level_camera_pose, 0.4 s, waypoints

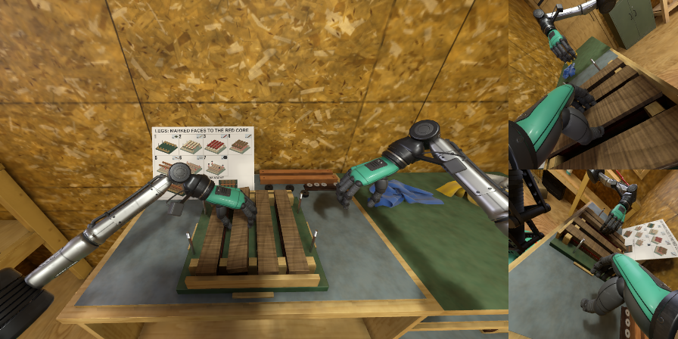R 295 332 360, 0 100 -2, -100 0 -2, 56, tips 15 11 124, 21 82 126, 4 82 125, -12 83 122, -28 85 109. L -42 394 341, 22 97 0, -97 22 -2, 42, tips 14 -18 124, 22 -74 125, 4 -75 126, -13 -75 122, -28 -70 109. Base. Head 0 26. Camera 870, 0 52 85, 100 0 0
R574583340500600498400500498056t500500500i500500500m500500500r500500500l500500500 L490599335522597500403522498042t500500500i500500500m500500500r500500500l500500500 B500500500 E500500

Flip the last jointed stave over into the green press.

Rt500500501 L489600335508600503400508497027t503457484i498524494m501515496r501507498
